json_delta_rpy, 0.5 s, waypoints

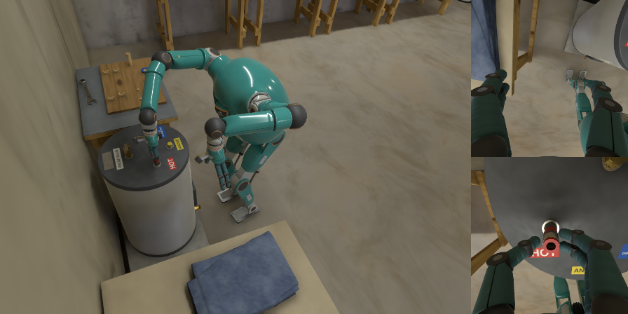R 554 66 865, 1 1 -100, -15 -99 -1, 29, tips 0 -23 145, 12 22 146, -12 23 146. L 424 428 1029, 0 0 -100, 0 -100 0, 126, tips 0 75 145, 12 -74 147, -12 -74 147. Base. Camera 819 1160 2001, -38 -57 -73, -85 52 3

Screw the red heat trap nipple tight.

{"right": {"position": {"x": -1.6, "y": -1.2, "z": 0.1}, "rotation": {"roll": -0.4, "pitch": 0.1, "yaw": 49.7}, "grip": 0.25, "thumb": {"thumb_x": 0.0, "thumb_y": -1.5, "thumb_z": 1.0}, "index": {"index_x": 0.0, "index_y": 1.5, "index_z": 0.0}, "middle": {"middle_x": 0.0, "middle_y": 0.7, "middle_z": 0.0}}, "left": {"position": {"x": 0.0, "y": -0.2, "z": 0.2}}, "base": {"forward": -0.1, "left": 0.0, "turn_left": 0.0}}
